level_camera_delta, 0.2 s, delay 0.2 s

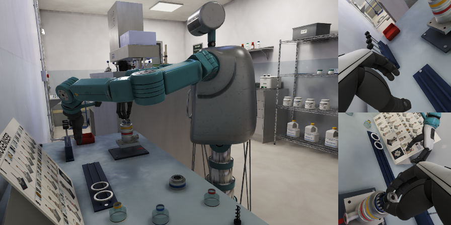R -219 205 1081, 0 100 1, -44 1 -90, 14, tips 14 33 124, 25 62 125, 6 62 125. L -358 240 836, 0 100 0, 44 0 -90, 52, tips 15 -13 125, 24 -80 126, 7 -80 126. Base. Camera 393, -1 18 98, 100 3 0

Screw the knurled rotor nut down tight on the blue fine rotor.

R500500498500578500486t504522492i496487495m499489495 L500500500500500500501t500500500i500500500m500500500
